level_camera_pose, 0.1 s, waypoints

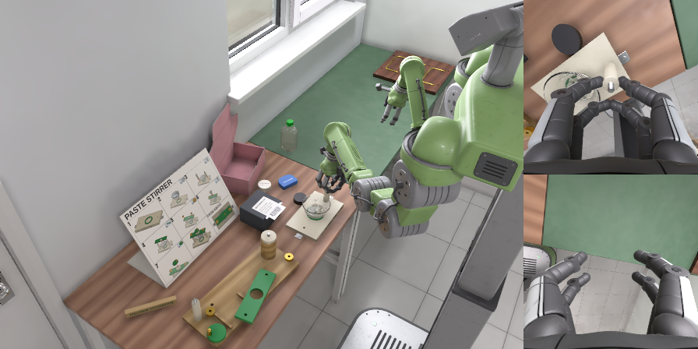R 501 1006 1491, -7 94 33, 28 -30 91, 66, tips 19 -41 147, 18 41 147, -18 41 147, -18 -41 146. L 260 1174 1242, 1 100 0, 93 -1 38, 17, tips 19 16 146, 18 -17 146, -18 -5 141, -18 4 141. Base. Camera 1275, 0 67 75, 100 0 0
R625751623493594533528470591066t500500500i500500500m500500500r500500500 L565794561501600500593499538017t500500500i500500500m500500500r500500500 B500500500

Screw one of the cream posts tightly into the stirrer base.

R625751623493594534528470591066m500501500 L565793560501600500597499523003t499470483i500542473m500528481r500472481
